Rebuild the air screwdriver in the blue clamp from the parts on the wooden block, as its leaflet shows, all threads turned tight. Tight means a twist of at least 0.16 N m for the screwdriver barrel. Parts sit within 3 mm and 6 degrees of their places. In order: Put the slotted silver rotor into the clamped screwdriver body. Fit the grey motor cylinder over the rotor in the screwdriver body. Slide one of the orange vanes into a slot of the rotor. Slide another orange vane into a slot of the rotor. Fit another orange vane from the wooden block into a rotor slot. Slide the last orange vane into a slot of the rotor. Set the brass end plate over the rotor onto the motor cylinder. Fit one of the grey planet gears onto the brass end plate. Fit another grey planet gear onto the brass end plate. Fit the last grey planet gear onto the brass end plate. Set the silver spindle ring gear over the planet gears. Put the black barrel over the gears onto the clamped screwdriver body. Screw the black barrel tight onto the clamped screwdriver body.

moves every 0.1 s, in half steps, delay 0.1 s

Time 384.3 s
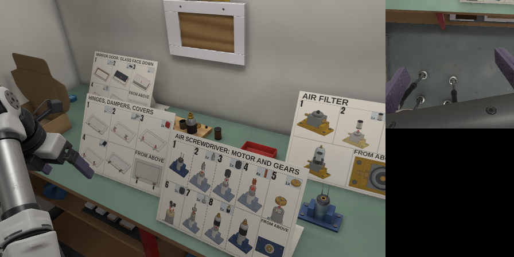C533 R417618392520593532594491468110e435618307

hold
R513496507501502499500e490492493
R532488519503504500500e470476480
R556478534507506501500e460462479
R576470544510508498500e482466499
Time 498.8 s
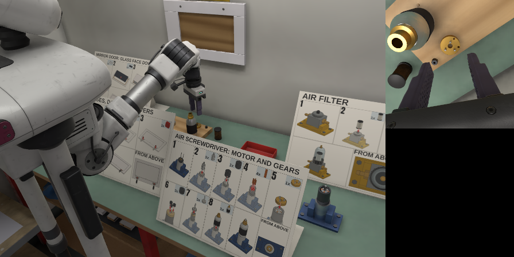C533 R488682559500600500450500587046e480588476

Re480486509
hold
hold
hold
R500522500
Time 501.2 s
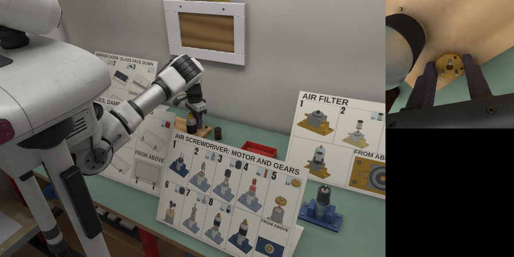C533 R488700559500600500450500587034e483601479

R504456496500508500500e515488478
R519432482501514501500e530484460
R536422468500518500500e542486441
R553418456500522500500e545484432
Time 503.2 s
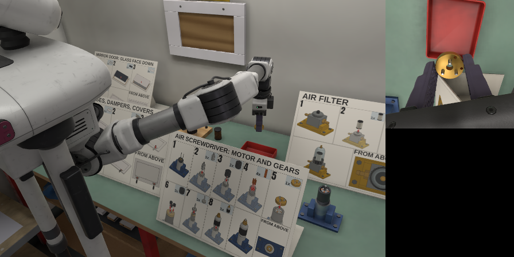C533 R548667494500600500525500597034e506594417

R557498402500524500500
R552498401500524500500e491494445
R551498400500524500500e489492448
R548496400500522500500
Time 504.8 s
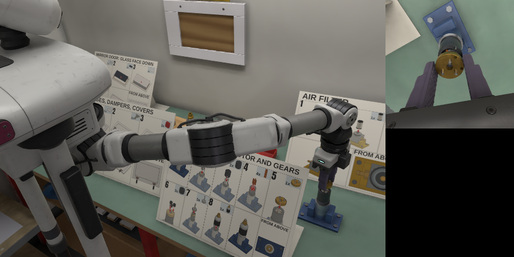C533 R580670421499600499575501566034e500599383

R500498500
hold
R501500501
R501502501501498499500
R501506501
R500508500
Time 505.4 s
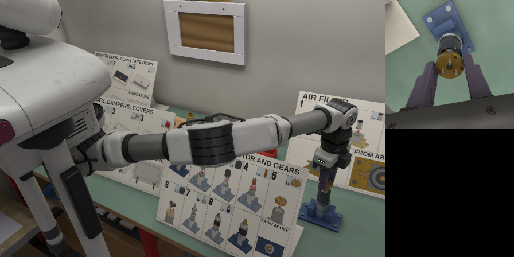C533 R581670422500600499575500567034e500599383

R500510500
R500510500
R500510500
R499510501
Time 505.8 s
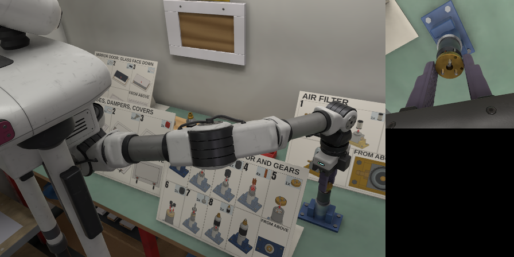C533 R581672422500600500574500567034e500600383

R499512501
R500512500
R500510500
R500508500
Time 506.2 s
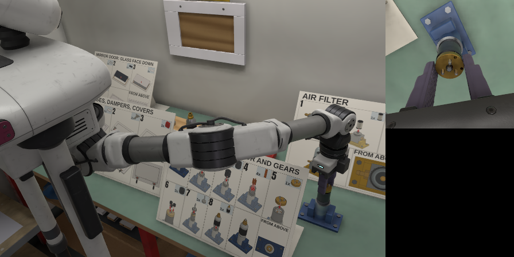C533 R581675422500600500574500567034e500601383

hold
R500504500
hold
R500500500
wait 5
R500500500500500500510
hold
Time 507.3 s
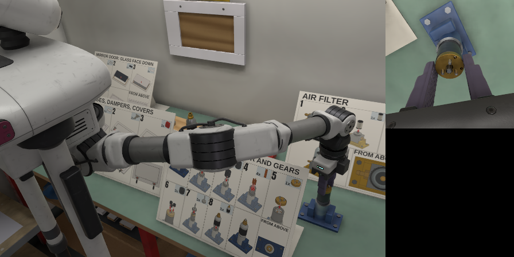C533 R581675422500600500574500567034e500601383

hold
hold
hold
hold
R500474500501502501500
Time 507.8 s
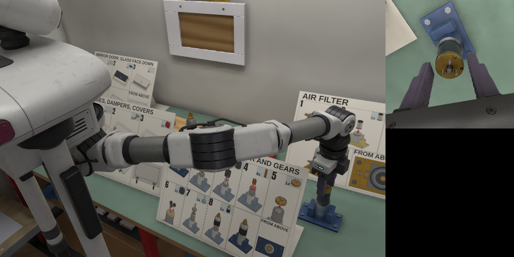C533 R581675422500600500574500567044e500601383

R495450506503506503476
R470448532504514504500
R444466560507522507500
R429482578509526508500
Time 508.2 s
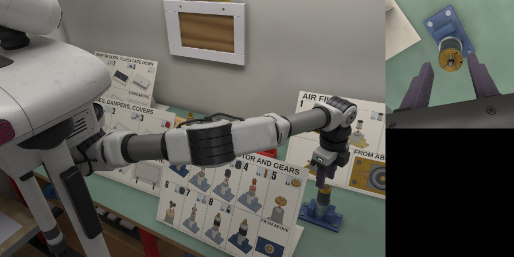C533 R578668424499600502577500563044e499597382

R423494587512526508500
R419500589512526508500e491496483
R420500587510528507500e493502485
R422500588511528505500e495500490
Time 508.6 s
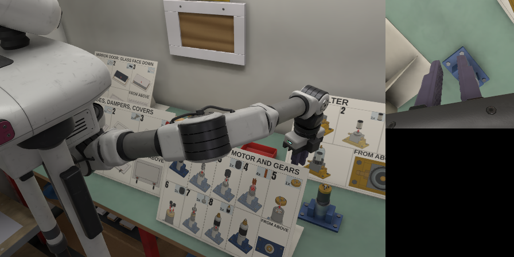C533 R563666442495599509588500548020e496593380

R422500588511526505500e498510490
R422498588513526507500e500512492
R422500588514526505500e501502501
R423500590513526504500e500490508
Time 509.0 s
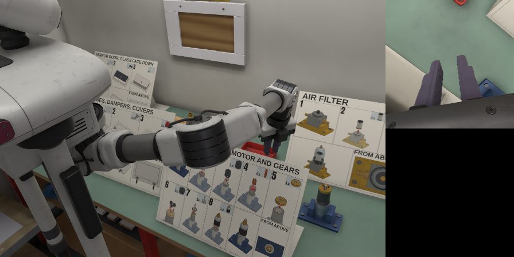C533 R546666460494598518596500530020e496594378

R423500587511526503500e506506508
R423500587513526501500e510510512
R425498588513526501500
R425498588513528501500e512496528
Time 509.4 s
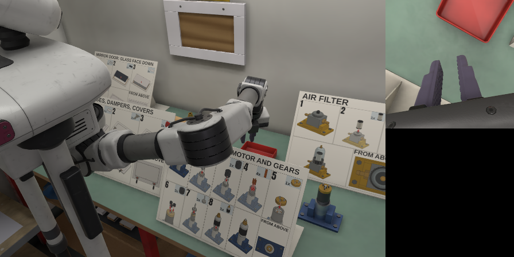C533 R530666478497596528599500511020e497594380

R426498587513528501500e516508532
R426500587513526501500e517502541
R426500587513526498500e521506550
R426500587513526498500e520502560
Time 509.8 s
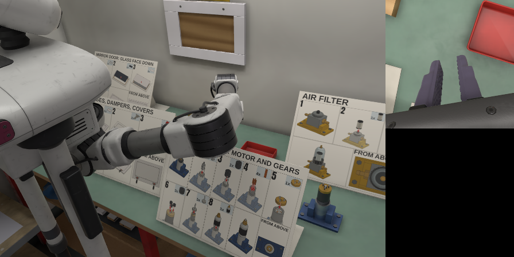C533 R514665497503593537600500492020e500593388

R426498587513528498500e523510566
R427500585513528498500e522514579
R426500587513528495500e518506591
R427502585513526495500
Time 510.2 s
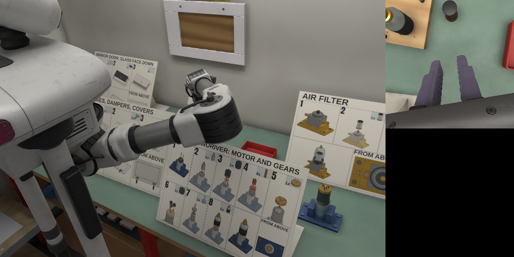C533 R499665515512589543596500473020e505595402

R427502585511526494500
R429502584511528494500
R429502584511528494500
R429504584511528494500
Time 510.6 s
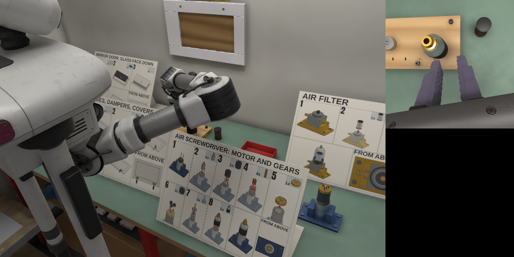C533 R483665533524585547589500455020e506595425

R427508585511526494500
R429512584511526491500
R430518583511526491500
R434534575510526490500
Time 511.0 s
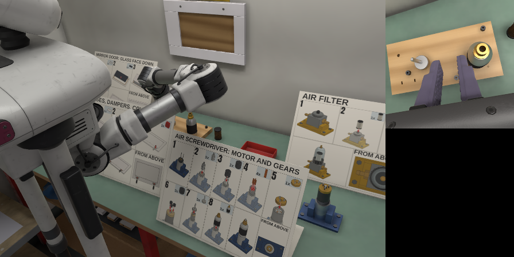C533 R468667551537580548579500438020e499597453

R441550568508526491500e431536616
R451568558508526491500
R459578549508526491500
R470572535507520493500
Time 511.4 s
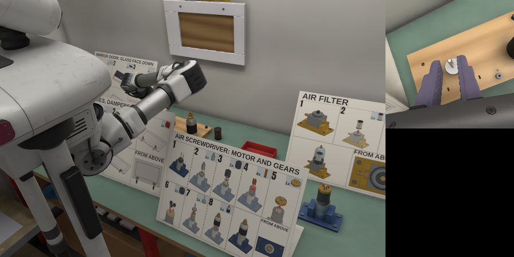C533 R456677566551574544566500424020e485605478

R479554522504514493500
R490528510503508497500
hold
R501500501500500500500
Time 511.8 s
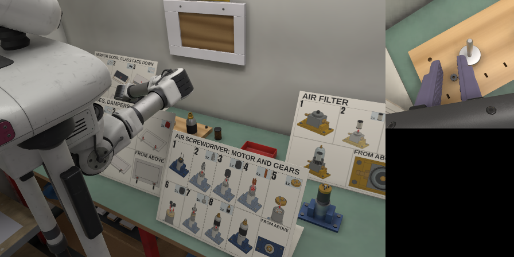C533 R451688571559570540556500417020e476615488

hold
R500500500
hold
Re486462506
R501500499e468430514
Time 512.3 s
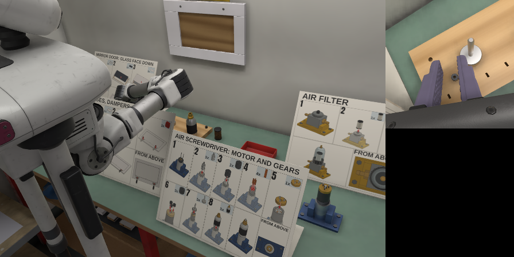C533 R451688571559570540556500417020e476615488

Re458420515
Re451424514
R501500499e447428513
Re442434511
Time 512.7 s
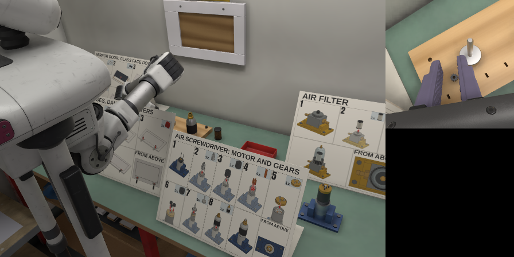C533 R451689571559570541557500418020e468600491

R501498499500502500500e438438510
Re434444509
R501498501e432450508
Re442462506
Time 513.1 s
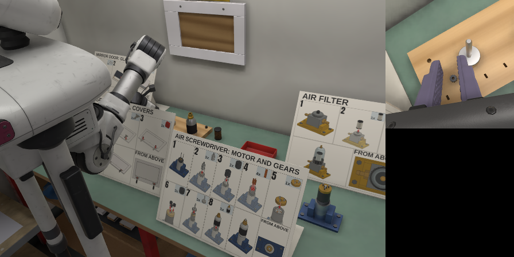C533 R451689571559570541556501417020e455587493

hold
hold
hold
hold
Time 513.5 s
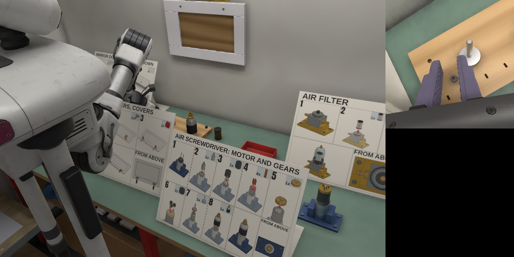C533 R451688571559570540556500417020e448582494

hold
R499518501e507518507
R496536502e519540512
R496546502e527550512
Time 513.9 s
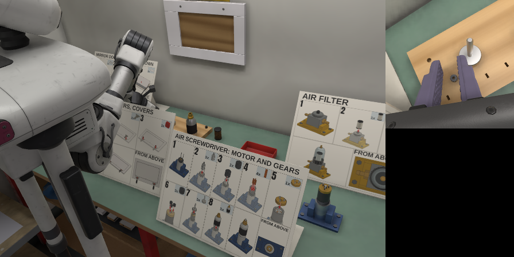C533 R451691571559570540556500417020e449583494

R499538501e527548509
R500522500e517530505
R500508500
hold
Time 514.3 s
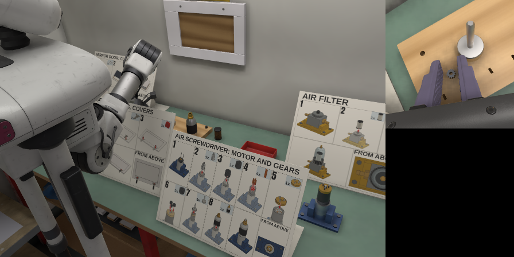C533 R450697572559570540556500417020e453592496

hold
R500502500500500500480
hold
R500500500
hold
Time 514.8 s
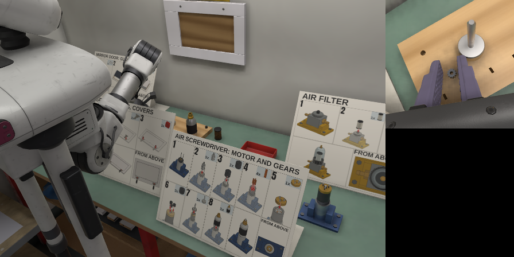C533 R450697572559570540556500417020e453593496

hold
hold
hold
hold
R500478500500502500500e513494493
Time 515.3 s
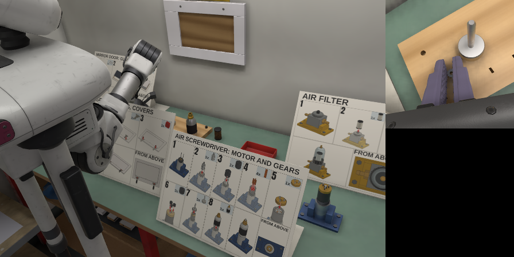C533 R450697572559570540556500417009e453592496

R501452496500504500500e528488482
R511426486500510500500e549484469
R523414472500516500500e564486459
R543414455500518500500e578488447
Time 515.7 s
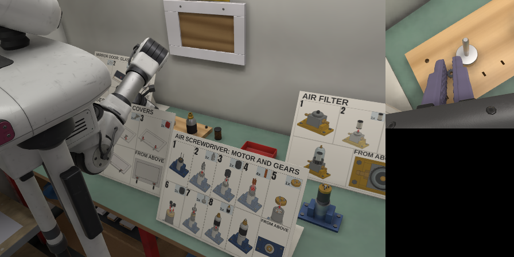C533 R452686570561570537552501415009e459590493

R558424439501518499500e587496437
R566430430501518499500e589504430
R567434426499518499500e587514425
R569438425499518499500e581520423
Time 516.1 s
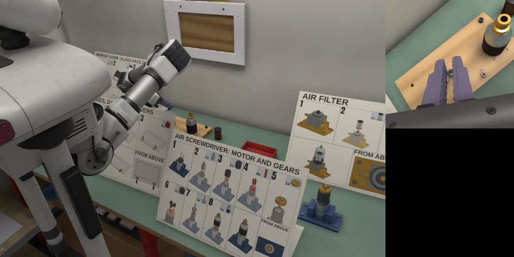C533 R463670557565570530541501409009e476589480

R571446422500520500500e569508422
R574452419500520500500e560506419
R574456416499520499500e551498417
R575462414499520499500
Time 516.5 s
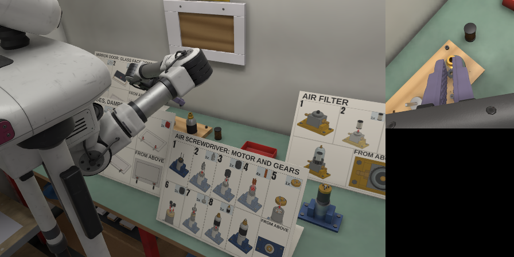C533 R478659540568570521528501404009e491591463

R575466414499520499500
R577472413500518500500
R578476412500518500500
R578484412500520500500e530514404
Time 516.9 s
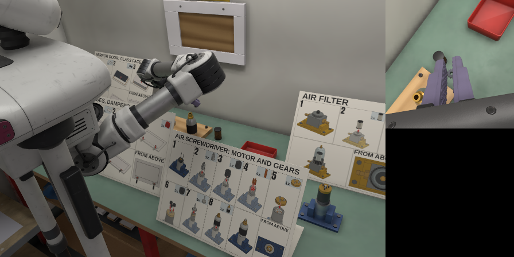C533 R494652522571570512515501401009e499587445

R578490412500520500500e529526406
R578500412497518500500
R578502412499518499500
R578506412500518500500
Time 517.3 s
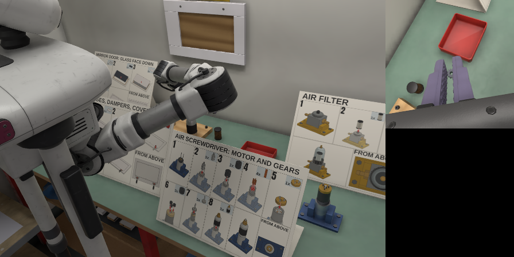C533 R511650504572570502502501400009e504589424

R578510412500518500500
R578514412500518500500
R577518413500518500500
R577520413500520500500
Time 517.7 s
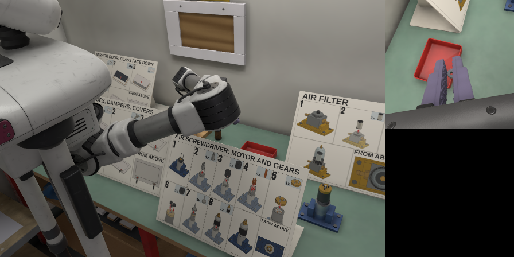C533 R527652485571570492489501401009e503590406

R577520413500520500500
R575520412500518500500
R574520413500518500500
R574518413500518500500
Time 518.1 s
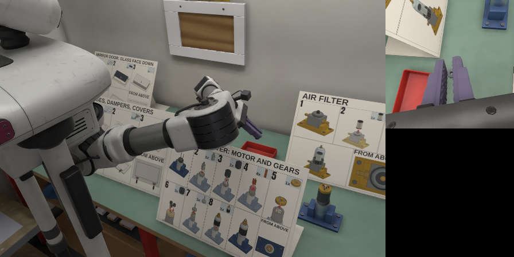C533 R544657467569570483475501403009e501592391

R577520413499518499500
R577520413499518499500
R575520414500518500500
R574518413501518499500e488512469
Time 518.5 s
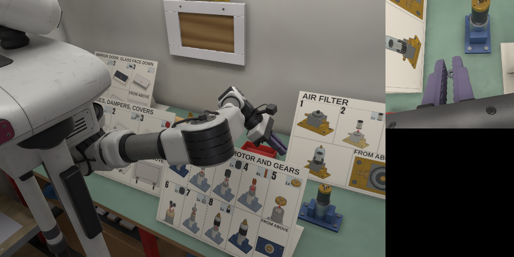C533 R560661448566570473462500407009e498596381

R574518413501518499500e489512473
R574518416500518500500e494514480
R570518420500516500500
R556516435499514499500
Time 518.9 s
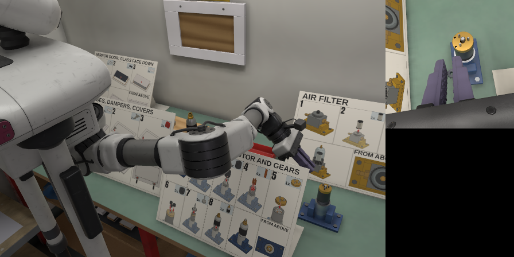C533 R575665430562570465450501413009e496599375

R540510452499510499500
R521504475
hold
hold
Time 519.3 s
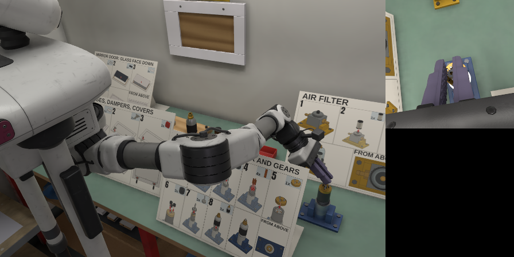C533 R583667422560570461445500416009e496601374

hold
hold
R510502495
R520506491
R515506493
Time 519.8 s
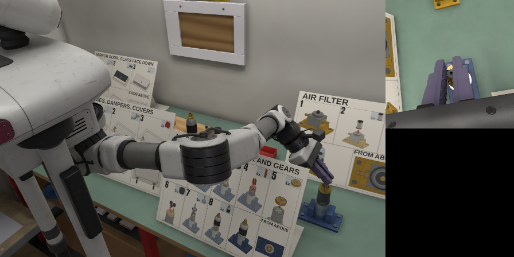C533 R584667421560570461445500416009e496602374

R506502497
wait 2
R500502500
R500508500
R500510500
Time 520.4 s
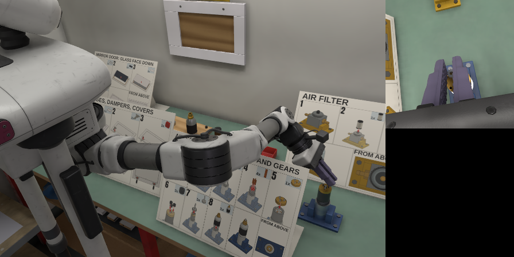C533 R585668420560570461445500416009e497602374

R500512500
R500512500
R500512500
R500508500
